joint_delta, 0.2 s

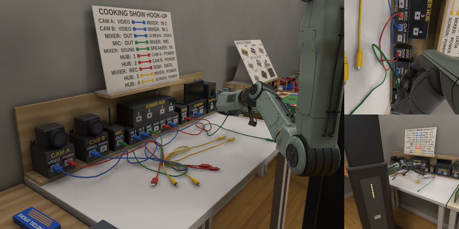R joints 106 -9 120 26 -48 -89, -13 -520 95, -48 -67 -57, 76 -64 11, 0, tips 22 45 129, 25 66 132, 8 54 76, -14 52 67. Torso joints 655. Base. Camera 624 500 426, -33 -90 -27, -94 35 -1

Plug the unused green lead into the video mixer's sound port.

R534527468654433358500t505524484i506477483m500499500r500500500 B500500500
